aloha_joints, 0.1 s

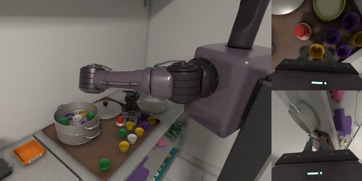R joints -48 33 35 125 -55 6 154, 359 -281 151, 62 58 -53, -71 12 -70, 28. L joints 80 40 -110 102 -57 -19 -56, 455 142 48, 15 -7 -99, -41 -91 0, 51. Torso joints 848. Base. Camera -195 572 676, 73 -51 -45, -55 -83 6
[1.393, 0.696, -1.925, 1.774, -0.989, -0.325, -0.983, 0.47, -0.846, 0.583, 0.618, 2.175, -0.951, 0.107, 2.685, 0.25, 0.848, 0.000, 0.000, 0.000]

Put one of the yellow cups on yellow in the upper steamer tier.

[1.459, 0.737, -1.884, 1.831, -1.074, -0.281, -0.949, 0.42, -0.846, 0.583, 0.618, 2.176, -0.951, 0.107, 2.685, 0.25, 0.849, 0.000, 0.000, 0.000]
